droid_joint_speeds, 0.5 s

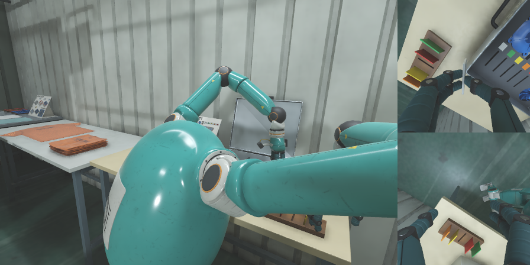R joints -16 118 47 129 -65 81 68, 328 -303 152, -1 0 -100, -96 28 1, 96, tips 0 -57 146, 12 56 147, -12 56 147. L joints 152 45 -125 108 -48 50 133, 440 33 138, 5 -9 -99, 38 92 -7, 0, tips 0 8 143, 12 -8 145, -12 -8 145. Torso joints 435. Base. Camera -191 -605 511, 37 89 -25, 92 -38 1

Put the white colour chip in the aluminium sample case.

[-0.02, 0.01, -0.01, 0.00, -0.01, -0.02, -0.01, 0.24, 0.000, 0.000, 0.000, 0.000, 0.000, 0.000, 0.000, 0.000, 0.000, -0.35, 0.53, 0.14, 0.11, -0.36, 0.12, -1.17, 1.00, 0.000, 0.000, 0.000, 0.000, 0.000, 0.000, 0.000, 0.000, 0.000, 0.003, 0.000, 0.000, 0.000]
